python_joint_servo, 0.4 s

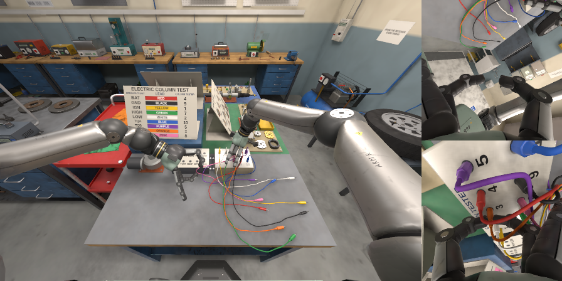R joints 90 19 -111 58 -60 22 -31, 671 -125 81, 2 26 -97, -96 26 5, 5, tips 0 -14 129, 23 102 130, 0 9 132, -23 104 128. L joints 83 58 -91 118 -39 30 -69, 431 39 244, -18 -83 -53, 71 -49 51, 22, tips 0 21 129, 23 -103 129, 0 -19 130, -23 -102 130. Torso joints 858. Base. Head 0 44. Camera 138 1 688, 72 0 -70, 0 -100 0
right.servo_j([1.575, 0.336, -1.944, 1.015, -1.053, 0.378, -0.533])
right.gripper.move(0.005)
right.move_thumb(0.000, -0.014, 0.129)
right.move_index(0.023, 0.102, 0.130)
right.move_middle(0.000, 0.009, 0.132)
right.move_ring(-0.023, 0.104, 0.128)
left.servo_j([1.452, 1.005, -1.585, 2.060, -0.686, 0.527, -1.199])
left.gripper.move(0.022)
left.move_thumb(0.000, 0.021, 0.129)
left.move_index(0.023, -0.103, 0.129)
left.move_middle(0.000, -0.019, 0.130)
left.move_ring(-0.023, -0.102, 0.130)
torso.move(0.858)
base.move(0.000, 0.000, 0.000)
head.move(-0.001, 0.768)

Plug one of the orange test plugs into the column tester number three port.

right.servo_j([1.553, 0.326, -1.950, 0.991, -1.036, 0.375, -0.543])
right.gripper.move(0.000)
right.move_thumb(0.000, 0.003, 0.116)
right.move_index(0.023, 0.103, 0.129)
right.move_middle(0.000, -0.020, 0.109)
left.servo_j([1.451, 1.000, -1.586, 2.052, -0.687, 0.530, -1.201])
left.move_ring(-0.023, -0.101, 0.130)
head.move(-0.003, 0.769)
